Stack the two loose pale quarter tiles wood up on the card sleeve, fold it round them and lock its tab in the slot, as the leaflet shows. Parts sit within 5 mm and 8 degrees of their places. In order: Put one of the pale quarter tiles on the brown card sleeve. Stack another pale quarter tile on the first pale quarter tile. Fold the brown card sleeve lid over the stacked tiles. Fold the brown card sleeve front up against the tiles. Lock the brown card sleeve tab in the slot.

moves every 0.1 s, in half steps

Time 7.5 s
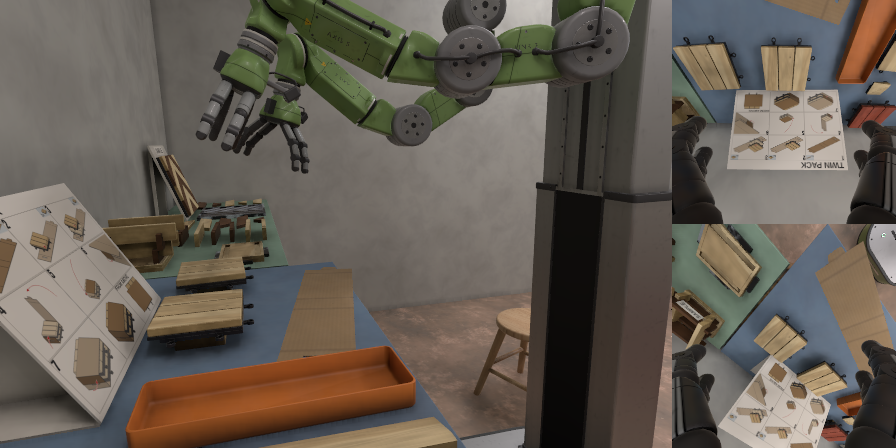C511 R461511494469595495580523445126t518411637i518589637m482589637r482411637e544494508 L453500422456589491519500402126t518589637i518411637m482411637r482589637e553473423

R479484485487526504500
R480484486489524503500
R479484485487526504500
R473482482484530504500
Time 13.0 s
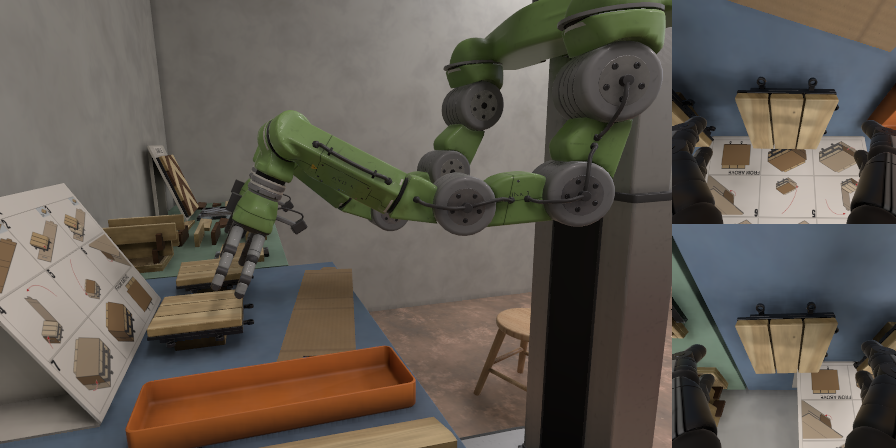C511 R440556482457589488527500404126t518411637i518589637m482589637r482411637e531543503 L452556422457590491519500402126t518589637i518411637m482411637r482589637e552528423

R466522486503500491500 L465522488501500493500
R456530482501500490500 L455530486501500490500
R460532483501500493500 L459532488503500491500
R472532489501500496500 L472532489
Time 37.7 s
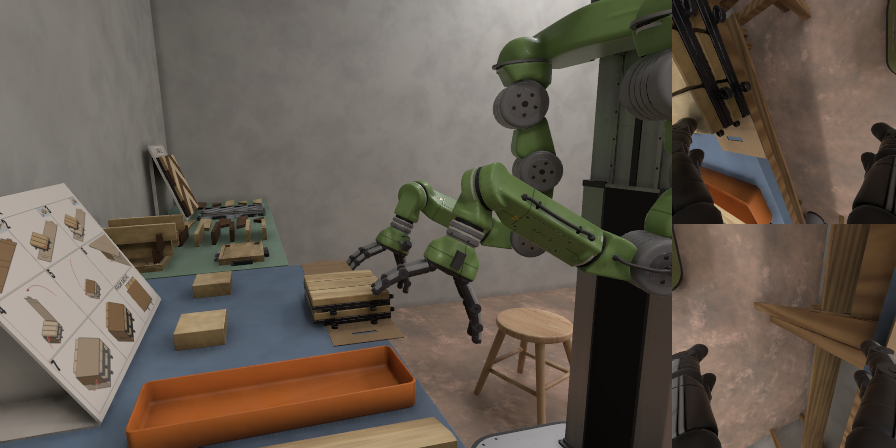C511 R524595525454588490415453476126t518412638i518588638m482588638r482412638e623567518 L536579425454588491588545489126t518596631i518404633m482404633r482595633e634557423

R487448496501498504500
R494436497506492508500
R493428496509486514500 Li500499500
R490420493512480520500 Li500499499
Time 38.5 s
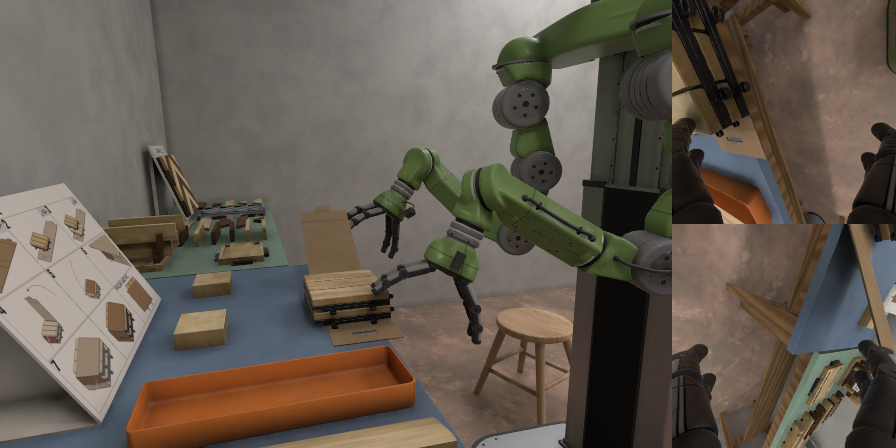C511 R518567522439579489434442452126t518412638i518586638m482588638r482412638e615566520 L536579425454588492588545489126t518596631i518403632m482404633r482595633e635558423

R490430462516474521500i500502499 L501500499
R491430455516474521500i500502499
R491430444516474518500
R491432429517474517500i500502499
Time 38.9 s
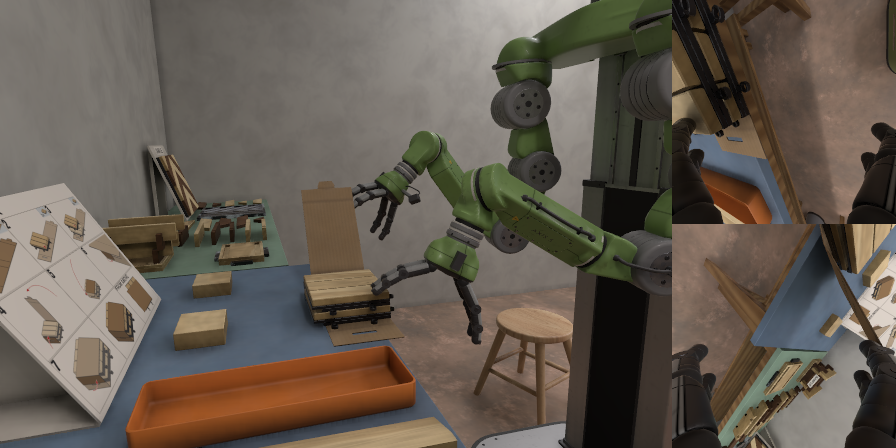C511 R515550511429569485456441432126t518412638i518587638m482588638r482412638e610564520 L536579425454588491588545489126t518596631i518403632m482404633r482595633e635557423

R486438420519476513500
R484444414518478510500
R481454408517480508500
R478464405517482508500
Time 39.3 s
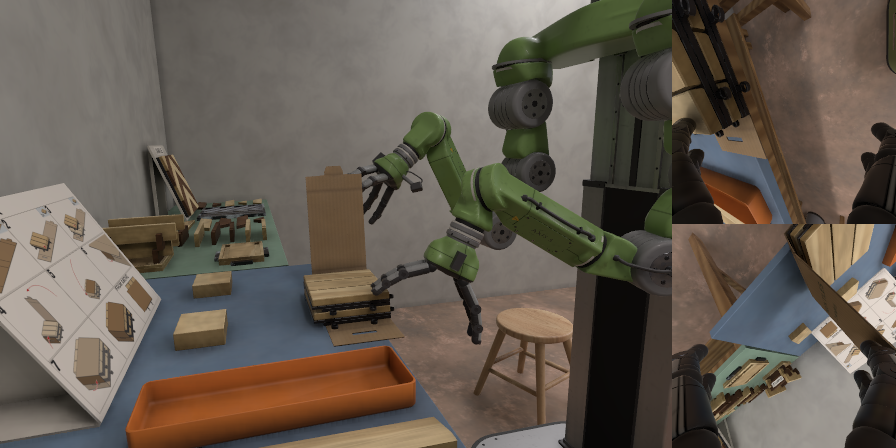C511 R511538493427566483473450418126t518412638i518588638m482588638r482412638e598560514 L536579425454588491588545489126t518596631i518404632m482404633r482595633e634557423

R476472410517486505500
R478480417517488503500
R481488428517488500500
R482496438517490497500
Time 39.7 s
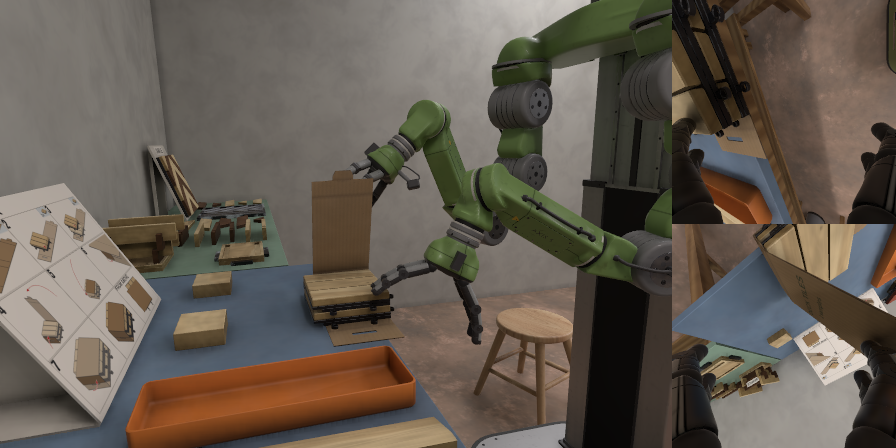C511 R506534474427567485482461409126t518412638i518588637m482588638r482412638e589555505 L536579425453588491588545488126t518596631i518404632m482404633r482595633e635558423

R484502445516490496500
R485506446517488494500 L503498500
R488514444520490491500 L517486494
R492522445520492488500i500500501 L532476484i500499500
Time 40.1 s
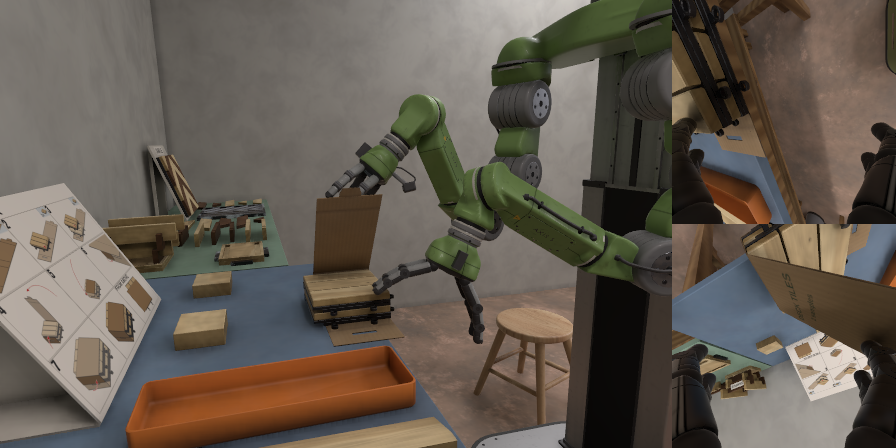C511 R502535464431572489487473405126t518412638i518589637m482588638r482412638e584550496 L537579424454588492588545489126t518596631i518404632m482404633r482595633e636557423

R498528451518492487500e491490480 L553480468e547486498
R502534458515494487500e488492472 L563490455i500499500e562488502
R507540465510496487500i500499500e491498477 L546496450i500501500e544494507
R508548472506498486500i500499500e496504487 L522500449e517500508
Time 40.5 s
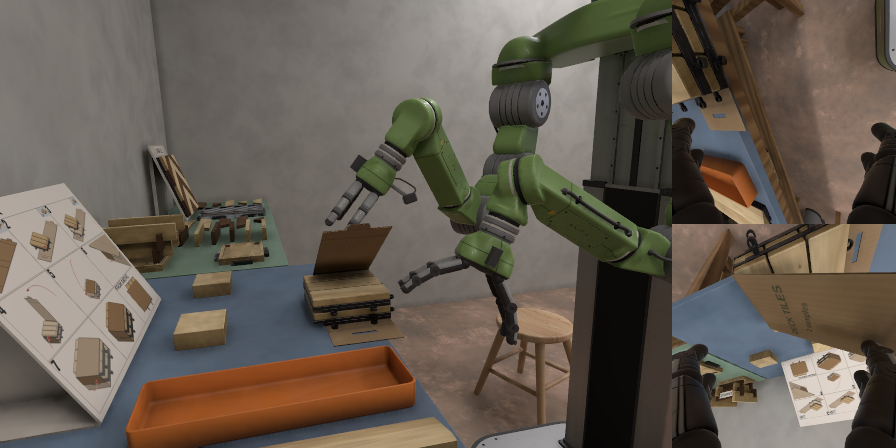C511 R502544452440580496490488401126t518412638i518589638m482588638r482412638e582547490 L549576415454588492588545488126t518596631i518403632m482404633r482595633e646555423

R508556477500498486500e501506499 L507500467e503500506
R510562482494500486500i500499500 Le500498503
R513564487493500487500
R514558491496502490500
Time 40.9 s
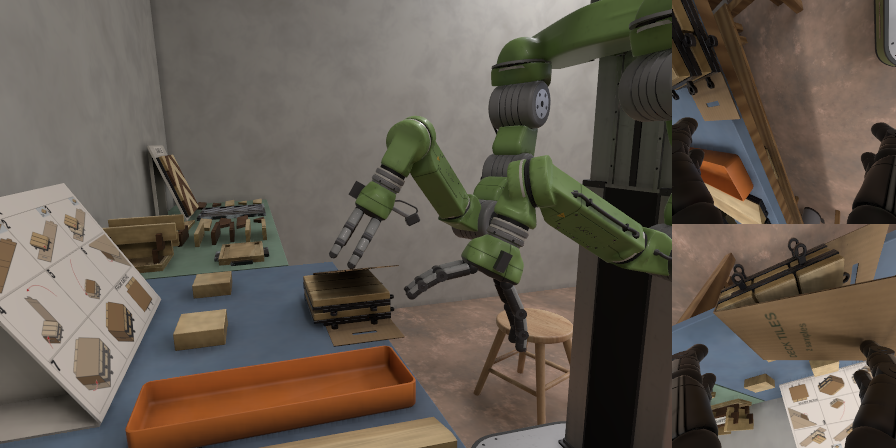C511 R504557448449586494489487402126t518412638i518588638m482588638r482412638e583550491 L549576411454588492589545489126t518596631i518405633m482404633r482595633e647555424

R514548494501502493500
R511536494507502496500 L497498500
R506522494511500497500 L480500497
R501512496513500498500 L465506493
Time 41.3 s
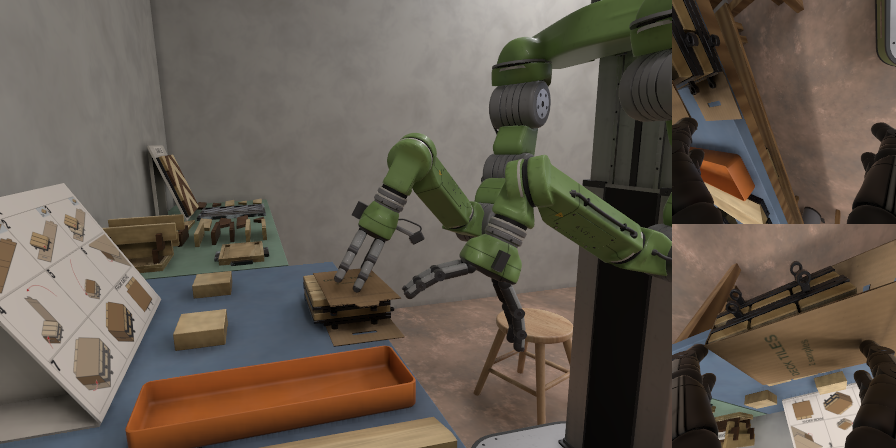C511 R506566446452588499487492401126t518412638i518587638m482588638r482412638e584552490 L548576411454588491588545488126t518596631i518405633m482404633r482595633e645555424

R501506499 L463524495
R501500499 L472538500
L483540511
Ri500501500 L492538520
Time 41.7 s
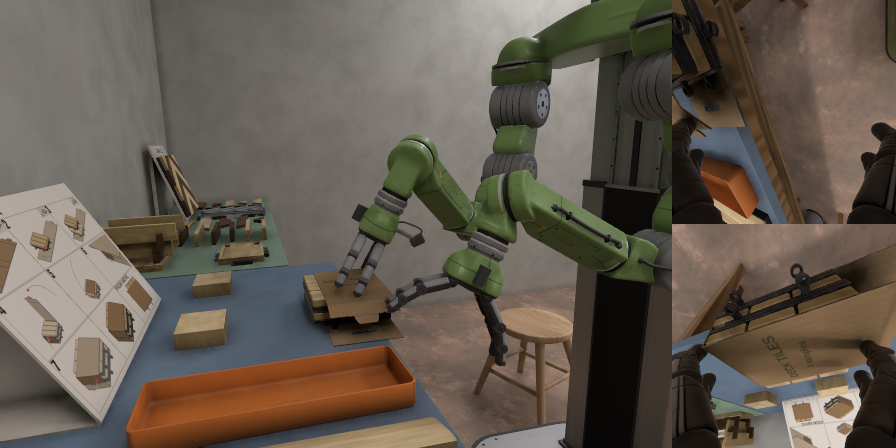C511 R506566446453588502487495401126t518412638i518587638m482588638r482412638e584551489 L541582411453588492588546489126t518596631i518404632m482404633r482595633e641557423

L497528517
hold
hold
hold
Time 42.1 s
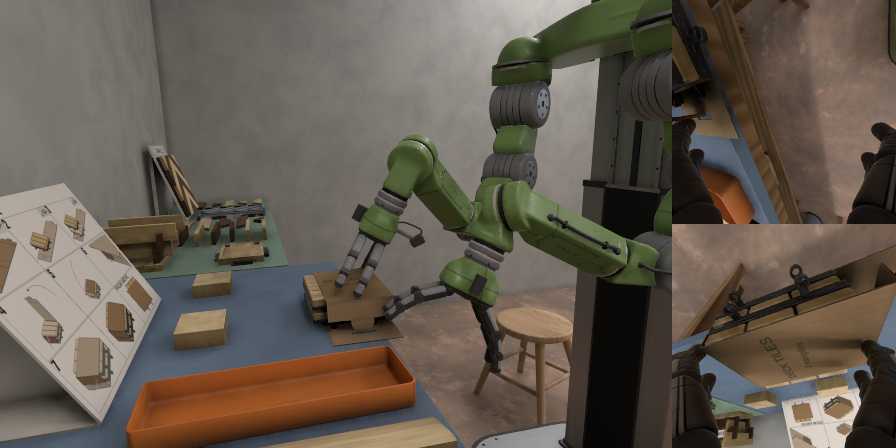C511 R506566446453588502487495401126t518412638i518589638m482588638r482412638e584551489 L540586412453588492588546490126t518596631i518403632m482404633r482595633e641558423

hold
R501498501499500501500 L518496498501498499500
R501496501494500500500i500499500 L537496494504492499500
R503492503490500502500 L548510494508484500500
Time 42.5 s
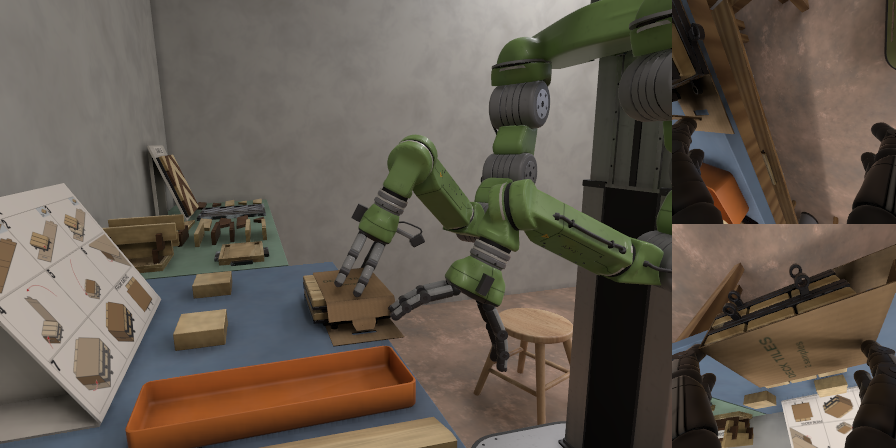C511 R506566446453588500487493401126t518412638i518588638m482588638r482412638e584551490 L544585411453588492588546493126t518596631i518404633m482404633r482595633e645558424

R503488503489500503500 L547532498510478501500
R503492503493500501500 L533556504510478501500
R500496503497500500500 L513570507510482501500
L484548502504488501500
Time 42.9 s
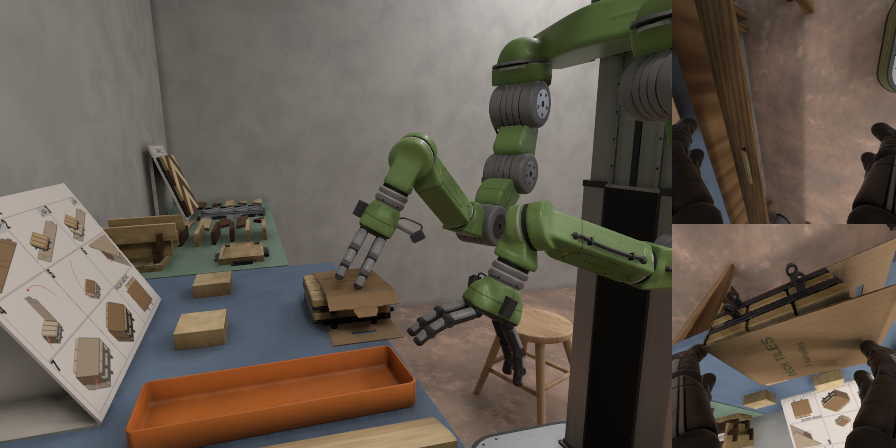C511 R506565446452587495487487402126t518412638i518588638m482588638r482412638e584552491 L551594412454588492588547509126t518596631i518405633m482404633r482595633e654559425

R500500500 L463512495501496501500
R501500499 L472484495500502500500
L490466496497504500500
L500458494494510500500
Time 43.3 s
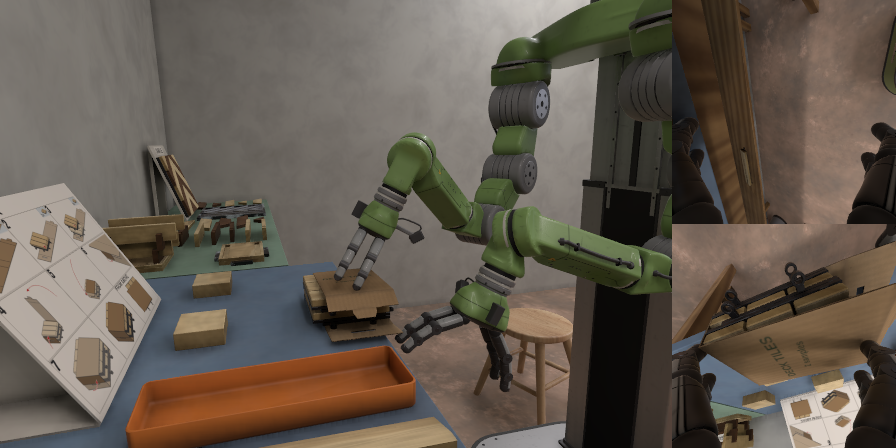C511 R506565445452588495487487402126t518412638i518588638m482588638r482412638e584552491 L545595410454588492588547511126t518596631i518406633m482404633r482595633e648560424

R503498500 L500454494492514500500
R503498500 L497456500492516500500i500496498
L494462506491516497500i500495497
R503500500 L493470513491516497500i500494496
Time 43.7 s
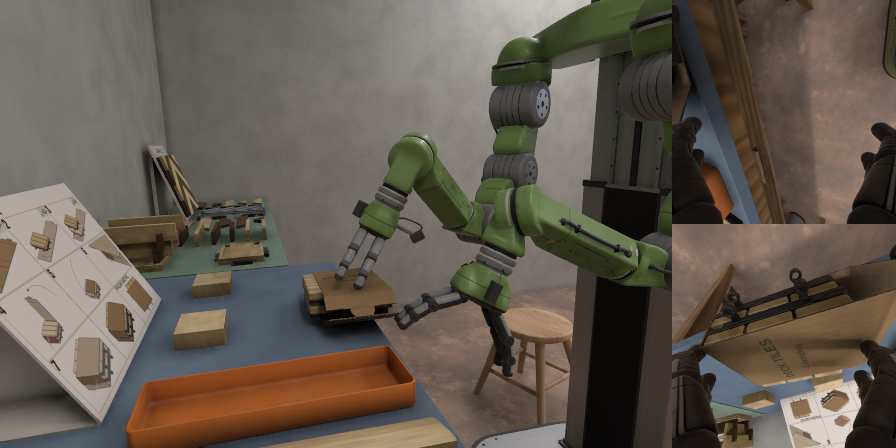C511 R506565445452587495487487402126t518411638i518588637m482588638r482412638e584552491 L545587410454589491589546499126t518596631i518407635m482404633r482595633e645559424

L492476517492516500500i500493495
L492482520492516500500
R503500500t501502501 L492486523493514501500i500492494
Rt501502501 L495494520496508501500i500494495
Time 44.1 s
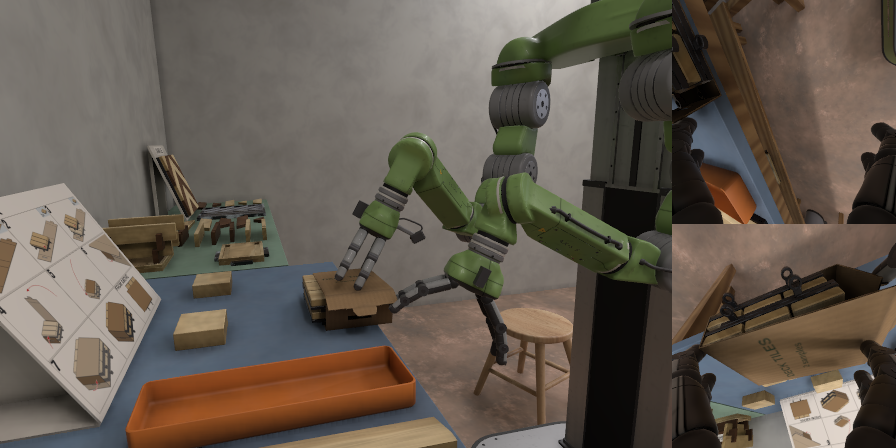C511 R506565445452587495487487402126t518411637i518588637m482588638r482412638e585552491 L543583413454588491589545487126t518596631i518404633m482404633r482595633e642558423

L497498517
Rt501503501
Rt501505502
hold
Rt501506503
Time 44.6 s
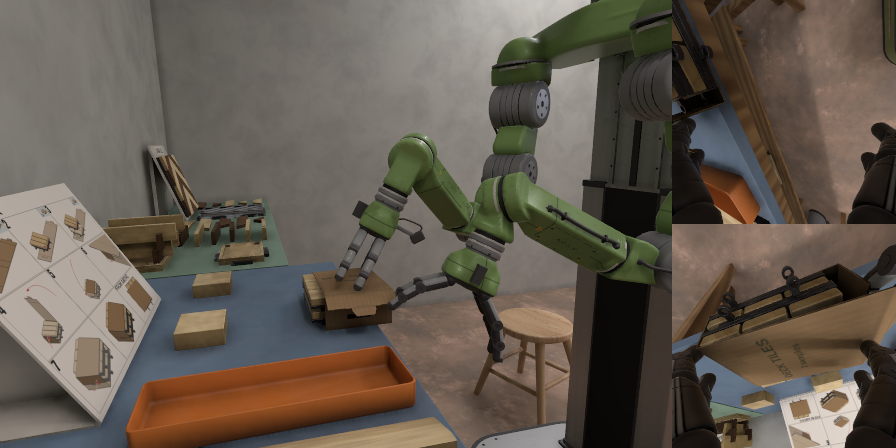C511 R506565445452587495488487402126t518410636i518588637m482588638r482412638e585552491 L542583415454588491588545486126t518596631i518403632m482404633r482595633e642558423

R503498500501502499500t500502501m500499500r500503501 L501500504
R501502504504502499500 L501508501m500498499
R499506510510502498500t500501501r500502501 L501518499
R500506511513502498500 L503524497i500497497
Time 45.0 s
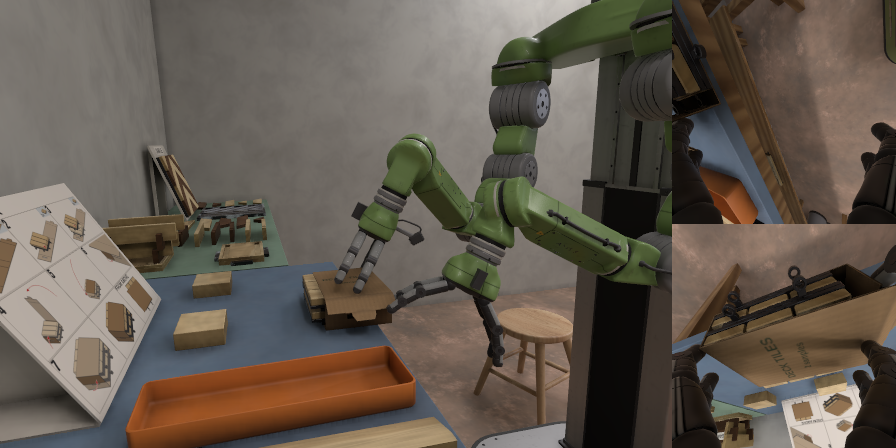C511 R506566447453588499487492401126t518411637i518588637m482587638r482415639e584552491 L542585415453588492588545486126t518596631i518402631m482403632r482595633e643558423

R500506508510502498500r500499499 L503524491499504499500m500501500
R500504506506500500500 L501522470500514497500i500498498
Rr500499500 L498514451503522497500i500498498
L497506463501516499500i500499500
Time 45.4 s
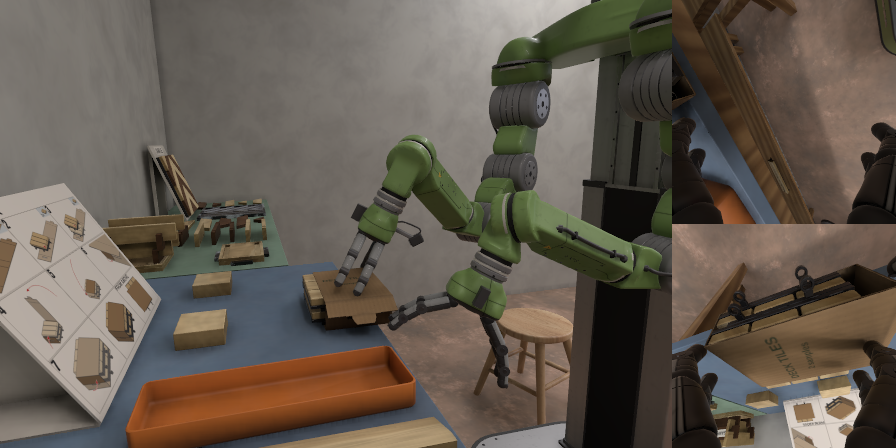C511 R506566447453588502487495401126t518411637i518590636m482587638r482414639e584551490 L542589408454589498587544477126t518596631i518403632m482405633r482595633e642559424

L498500487500506500500i500501500
Li500501500m500498499
Rm500502500r500498499
R501498501500500500500t500501501m500501500 L500498500500500500500
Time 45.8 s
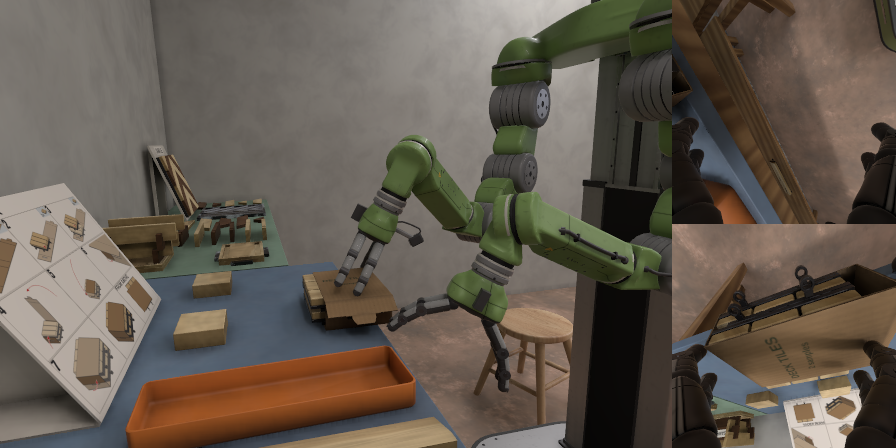C511 R506566447453588502487495401126t518411637i518590636m482588638r482413639e584551490 L541589407454589498586544475126t518596631i518406633m482404632r482595633e641559424

R501500501i500497502r500499499 L494498477500508500500i500498499
Ri500497502 L485496446503520500500
R500502500503500500500i500496503 L474488435504526499500
L461476440503528500500
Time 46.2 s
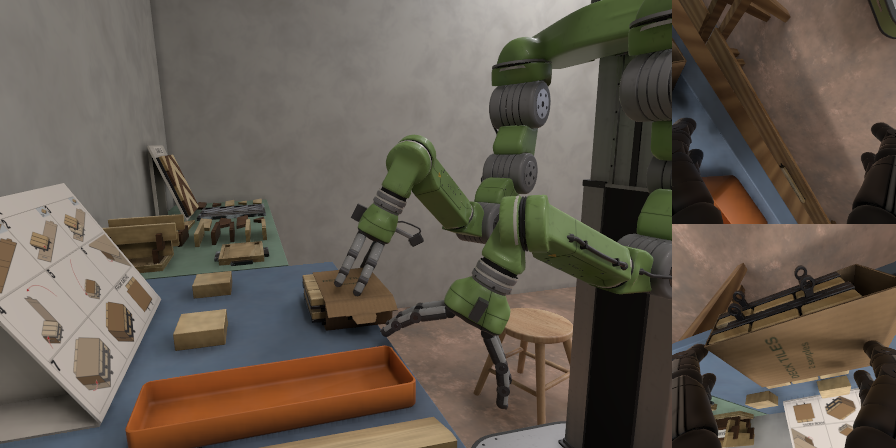C511 R506566447453588502487495401126t518412638i518590636m482588638r482413638e584551490 L538588398455589506583544466126t518596631i518404632m482403632r482595633e634558422

Ri500495504 L446468458503528503500
Ri500494504 L436468482503526503500
L449484509501518501500
R501502501i500494504 L474508536
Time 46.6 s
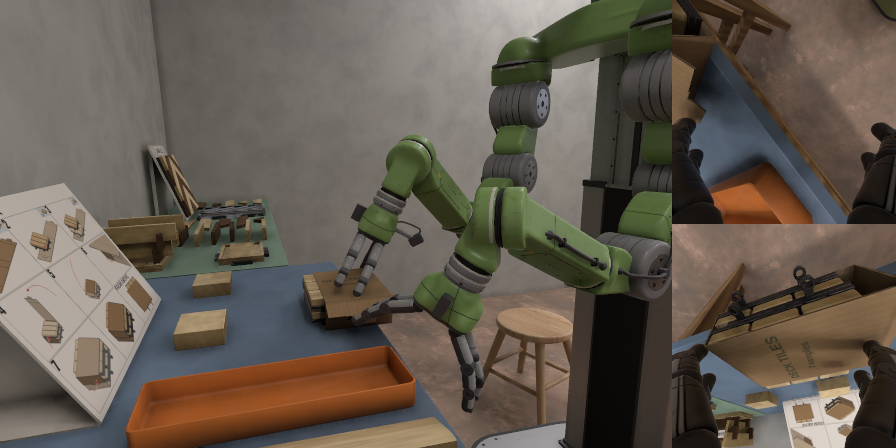C511 R506566447453588502487495401126t518412638i518590637m482588638r482412638e584551490 L526583394456588516575546452126t518596631i518403632m482403632r482595633e619555415

Ri500493504 L489520545
L495518545
L496514535
Ri500494503 L497508525
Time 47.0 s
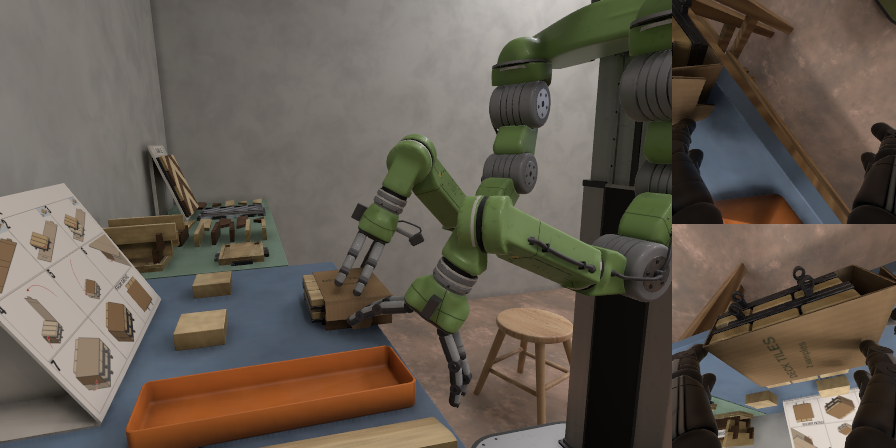C511 R506566447453588501487495401126t518412638i518588638m482588638r482412638e584551490 L524587403455588516575547452126t518596631i518403632m482403632r482595633e620557417

L499506516
Ri500495502 L500508508
L506510489
Ri500496502 L508514466
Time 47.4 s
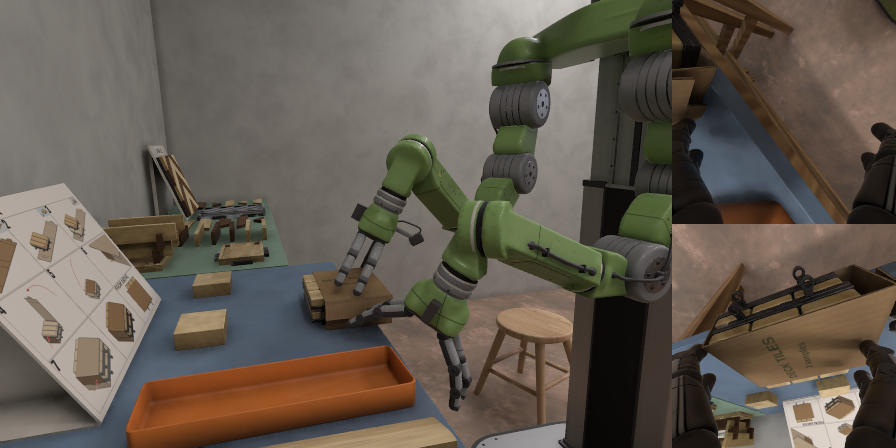C511 R506566447453588501487495401126t518412638i518587638m482588638r482412638e584551490 L524589402455588517574547452126t518596631i518403632m482403632r482595633e621557417

Ri500496502 L509512453
L511504452
L508502469
L503506489
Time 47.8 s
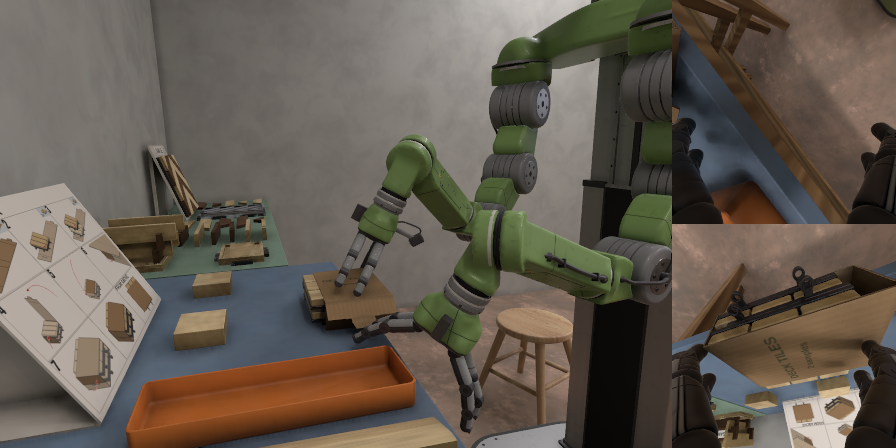C511 R506566447453588502487495401126t518412638i518589637m482588638r482412638e584551490 L526591393455588517574547452126t518596631i518403632m482403632r482595633e620557415

R500502503
hold
Ri500494504
Ri500493504
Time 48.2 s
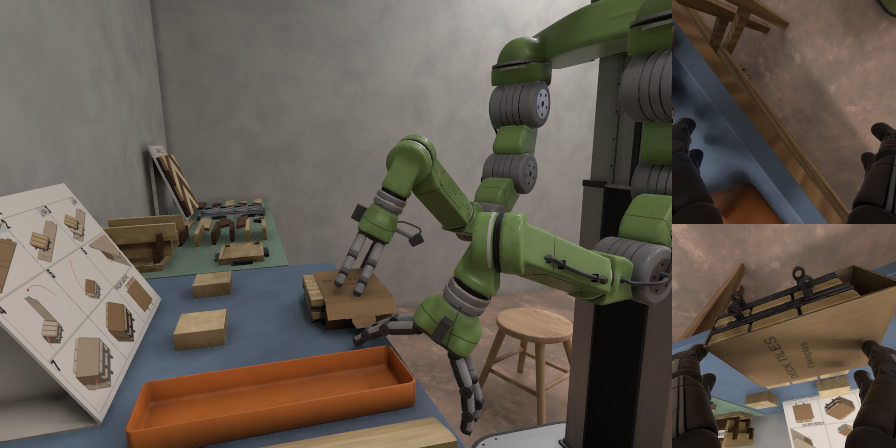C511 R506566447453588502487495401126t518412638i518589637m482588638r482412638e584551490 L525591393455588516574547452126t518596631i518403632m482403632r482595633e620558415

L501500501
hold
hold
L500500500
Ri500492504
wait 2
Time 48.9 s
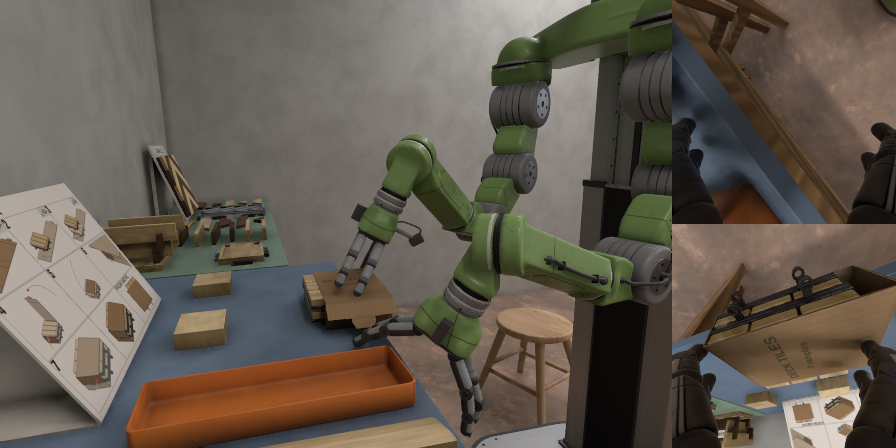C511 R506566447453588502487495401126t518412638i518588637m482588638r482412638e584551490 L525592393455588516574546452126t518596631i518403632m482403632r482595633e620558415

L499498513
L497498523
Ri500492505 L499498524
L497498523
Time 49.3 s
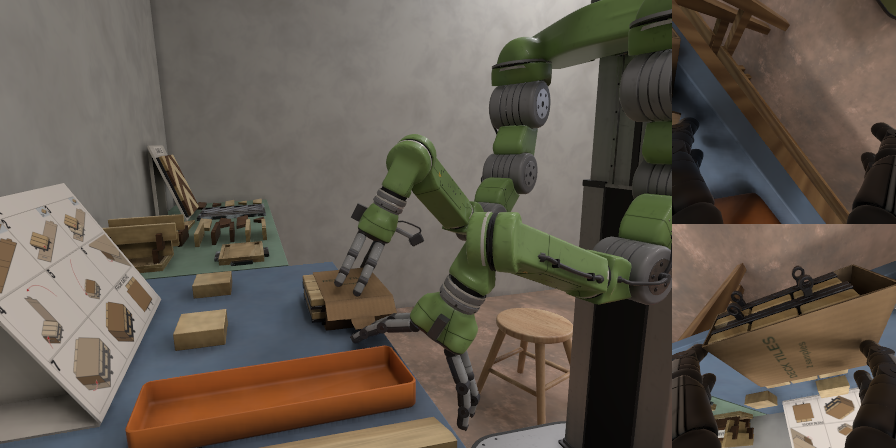C511 R506566447453588501487495401126t518412638i518588638m482588638r482412638e584551490 L525592396456588516575546452126t518596631i518406634m482403632r482595633e621558416

Ri500493504 L496498518
L497498517i500496497
L499496516i500495496
Ri500494503 L499496513i500494496
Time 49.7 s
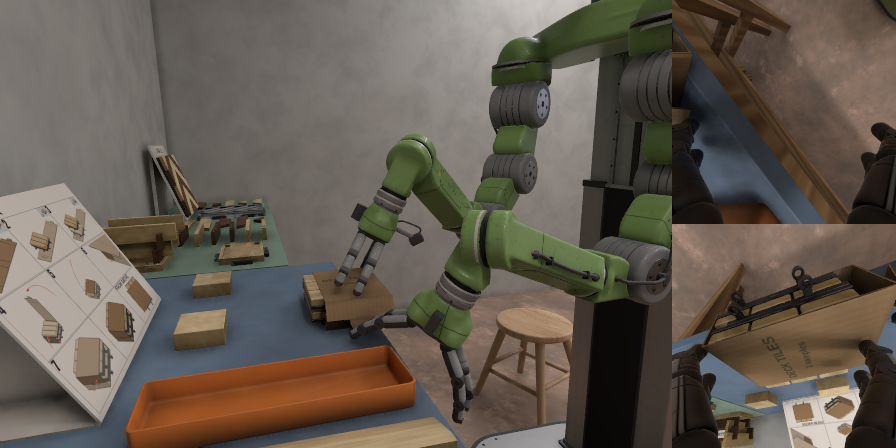C511 R506566447453588501487494401126t518412638i518587639m482588638r482412638e584551490 L524592400456588516575546452126t518596631i518406634m482403632r482595633e621558417

L499496513i500495496
L499496513i500496497
Ri500495503
hold
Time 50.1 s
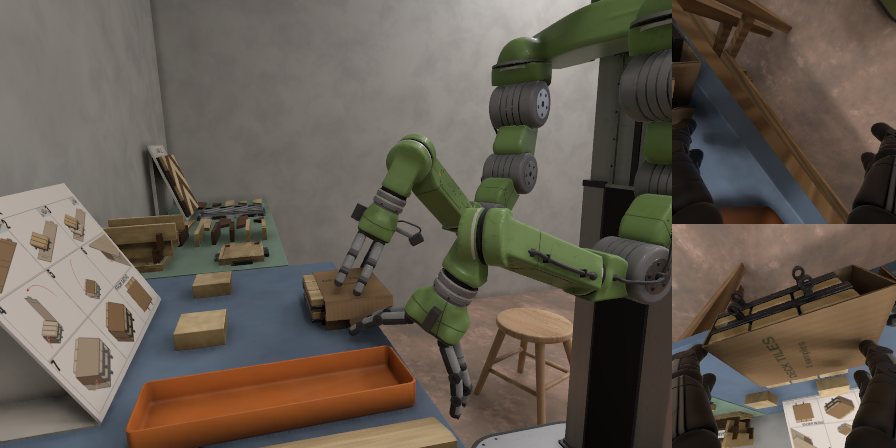C511 R506566447453588501487494401126t518412638i518587638m482588638r482412638e584551490 L524591402455588516574546452126t518596631i518404632m482403632r482595633e621558417

L500498503
hold
Ri500495502
hold
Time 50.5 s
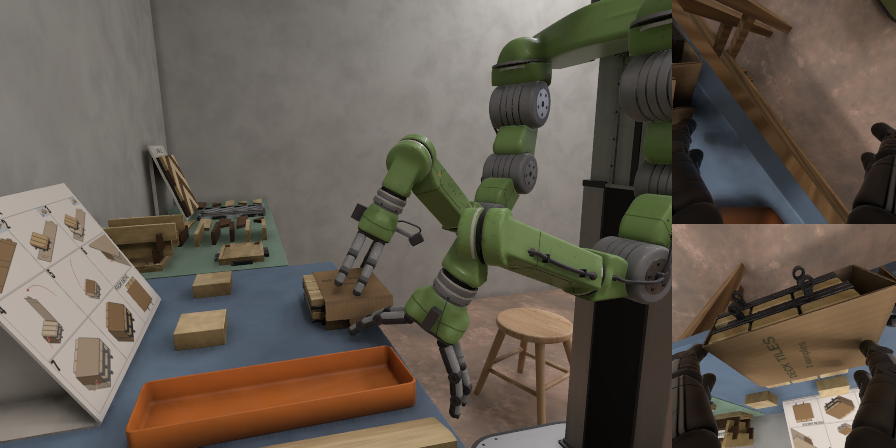C511 R506566447453588501487495401126t518412638i518587638m482588638r482412638e584551490 L524591402455588516574546452126t518596631i518404632m482403632r482595633e621558417

R500500503499502501500 L500502494
R501498504496500501500 L500504489
R501496504496500501500 L500504486
R503494503496500501500i500499501 L500502486
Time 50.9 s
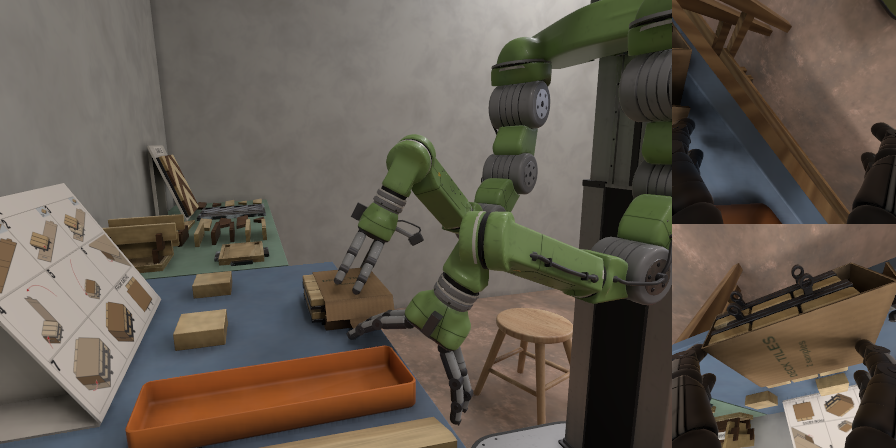C511 R506566447452588498487491401126t518412638i518583640m482588638r482412638e584552491 L523592399455588516574547452126t518596631i518403632m482403632r482595633e620558417

Ri500502500 L501502487
Ri500504498 L503500491i500498498
hold
Ri500502498
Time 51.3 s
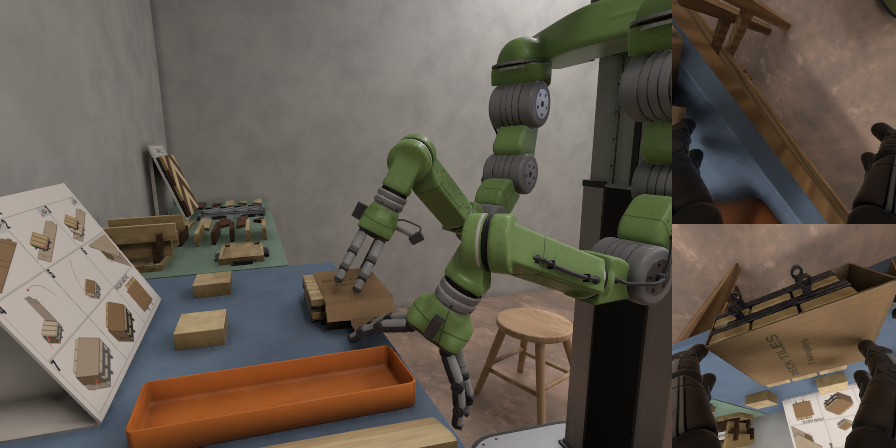C511 R506566447452588498487491401126t518412638i518586639m482588638r482412638e585552491 L524592397455588516574547452126t518596631i518403632m482403632r482595633e620558416

Li500498498
hold
Ri500501500
L503500494
L504500490
L504500490
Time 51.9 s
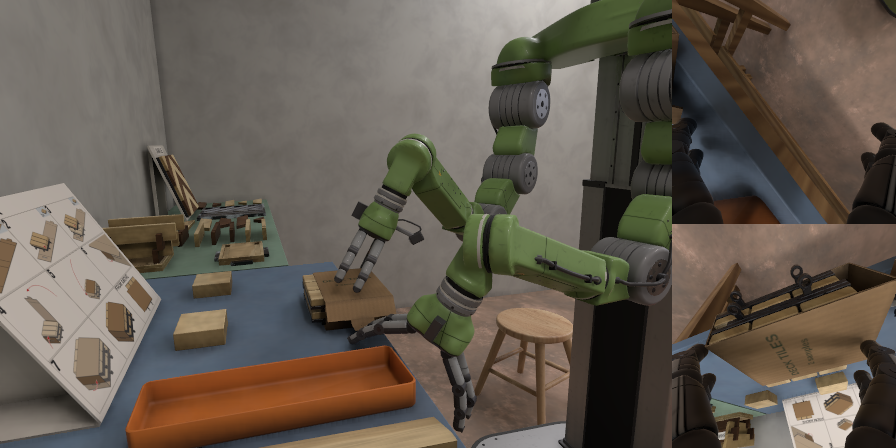C511 R506566447452588498487491401126t518412638i518588638m482588638r482412638e585552491 L524592396455588516574547452126t518596631i518404633m482403632r482595633e620558416

L504500490i500498499
Li500499499
L501498499
Li500501500
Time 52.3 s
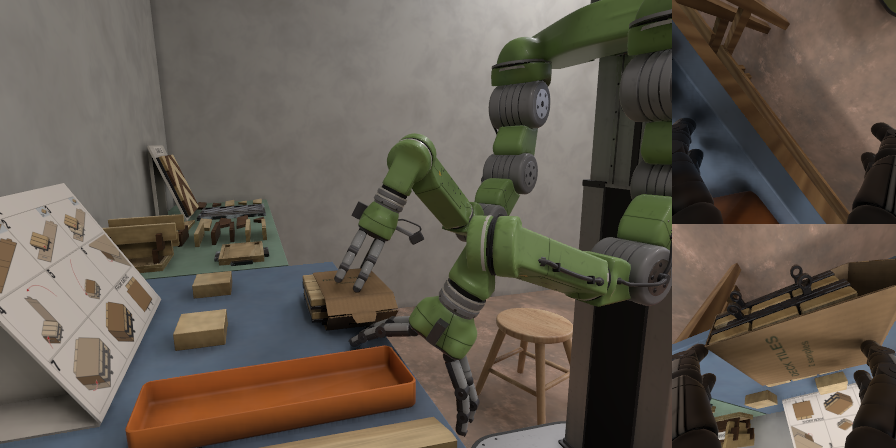C511 R506566447452588498487490401126t518412638i518588638m482588638r482412638e585552491 L524592394455588516574547452126t518596631i518404633m482403632r482595633e620558415

hold
hold
Li500498499
hold
R500500500
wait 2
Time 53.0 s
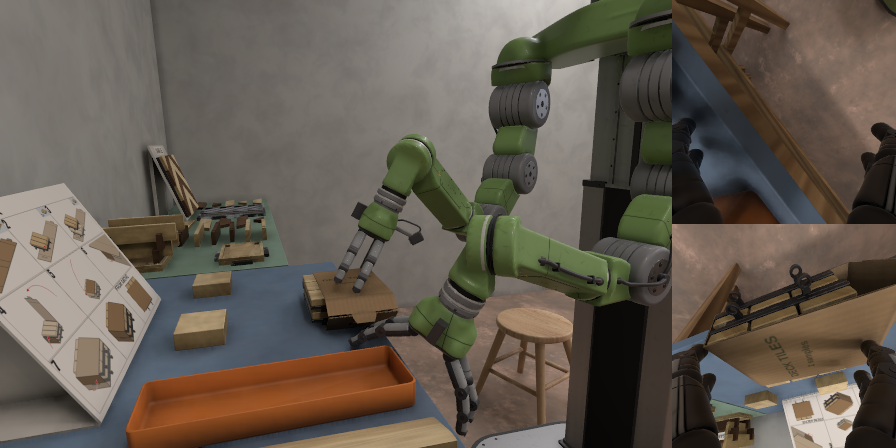C511 R506566447452588498487490401126t518412638i518588638m482588638r482412638e584552491 L524592394455588516574546452126t518596631i518403632m482403632r482595633e620558415

Ri500499500
L501496501
L501492501
L503484497
L501484499
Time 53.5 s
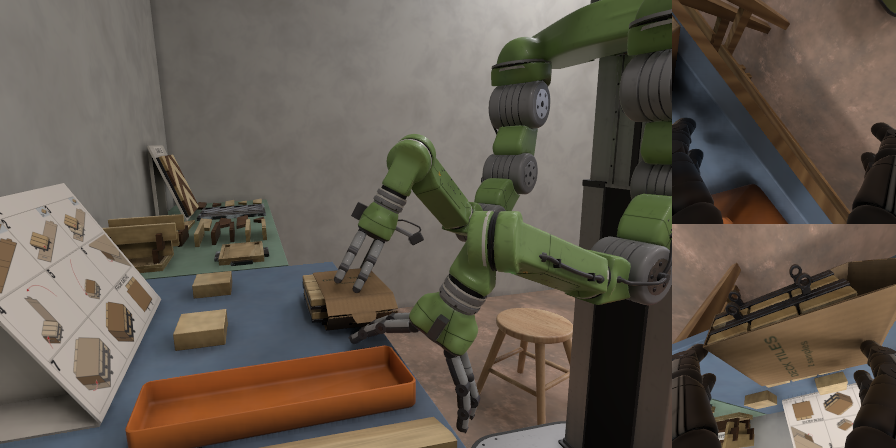C511 R506566447452588498487490401126t518412638i518588637m482588638r482412638e584552491 L524591394455588516574546452126t518596631i518403632m482403632r482595633e619557415

L499490507
L499496516
L500498517
Ri500500501 L499498516
